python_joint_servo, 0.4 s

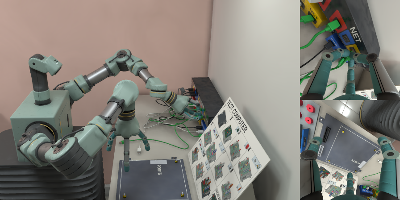R joints 123 53 -89 111 -113 138 101, 388 -272 164, 0 0 -100, 0 100 0, 142, tips 0 -82 147, 71 41 147, -71 41 147. L joints 120 23 -123 93 -140 62 75, 712 125 112, 82 1 -57, 57 3 82, 4, tips 0 6 142, 12 -2 144, -12 -4 144. Torso joints 163. Base. Camera 446 -1233 805, 2 91 -41, 100 -2 0
right.servo_j([2.152, 0.927, -1.550, 1.939, -1.969, 2.406, 1.755])
right.gripper.move(0.142)
right.move_thumb(0.000, -0.082, 0.147)
right.move_index(0.071, 0.041, 0.147)
right.move_middle(-0.071, 0.041, 0.147)
left.servo_j([2.097, 0.395, -2.150, 1.631, -2.445, 1.086, 1.307])
left.gripper.move(0.004)
left.move_thumb(0.000, 0.006, 0.142)
left.move_index(0.012, -0.002, 0.144)
left.move_middle(-0.012, -0.004, 0.144)
torso.move(0.163)
base.move(0.000, 0.000, 0.000)

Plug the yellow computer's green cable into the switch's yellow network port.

right.servo_j([2.151, 0.926, -1.551, 1.936, -1.969, 2.406, 1.753])
left.servo_j([2.081, 0.384, -2.145, 1.583, -2.427, 1.066, 1.282])
left.gripper.move(0.011)
left.move_thumb(0.000, -0.008, 0.134)
left.move_index(-0.014, 0.008, 0.126)
left.move_middle(0.014, 0.008, 0.126)
